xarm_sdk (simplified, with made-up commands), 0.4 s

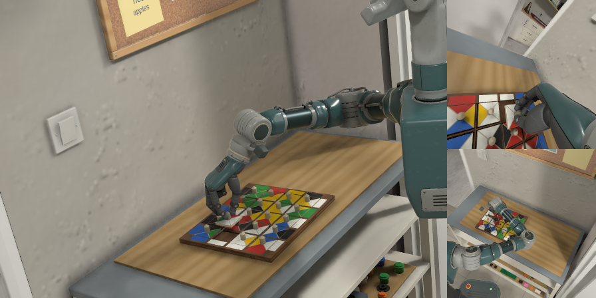R 556 -134 910, -1 0 -100, 85 53 -1, 5, tips 15 35 124, 24 56 126, 6 56 126, -10 42 58, -22 41 53. Base. Camera 44 1323 1691, 30 -88 -37, -95 -26 -16
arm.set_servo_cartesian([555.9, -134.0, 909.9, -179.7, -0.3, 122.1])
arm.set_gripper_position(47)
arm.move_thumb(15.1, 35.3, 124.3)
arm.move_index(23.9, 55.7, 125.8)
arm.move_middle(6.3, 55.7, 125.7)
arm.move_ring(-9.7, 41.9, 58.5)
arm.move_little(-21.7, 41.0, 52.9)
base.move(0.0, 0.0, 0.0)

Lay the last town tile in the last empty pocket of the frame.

arm.set_servo_cartesian([568.0, -117.1, 888.1, -179.9, 0.1, 123.1])
arm.set_gripper_position(0)
arm.move_thumb(15.2, 43.2, 121.7)
arm.move_index(23.5, 52.5, 124.1)
arm.move_middle(6.0, 52.1, 124.3)
arm.move_ring(-9.7, 42.0, 57.3)
arm.move_little(-21.6, 41.0, 52.6)
base.move(-0.2, 0.0, 0.0)
